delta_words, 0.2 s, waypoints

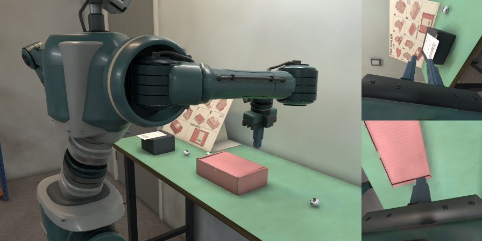R 253 351 1045, 0 99 17, 82 -9 56, 0. L -230 377 1346, 80 22 55, -18 98 -12, 24. Base. Camera 504, 0 25 97, 100 1 0

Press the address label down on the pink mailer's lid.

R right 0 tipaway 0 open 2 L right 7 down 15 away 4 tipaway 2 tipright 2 B500500500
